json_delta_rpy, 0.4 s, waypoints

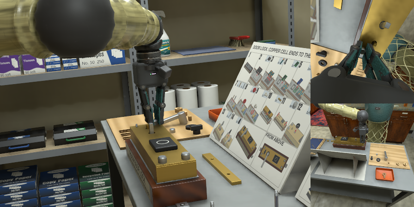R 639 -85 103, 0 0 -100, -99 -13 0, 13. Camera 509 -1206 381, 12 97 -21, 99 -14 -8

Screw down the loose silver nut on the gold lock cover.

{"arm": {"position": {"x": 0.6, "y": -0.1, "z": 0.5}, "rotation": {"roll": -0.1, "pitch": 0.0, "yaw": -0.6}, "grip": 0.25}}
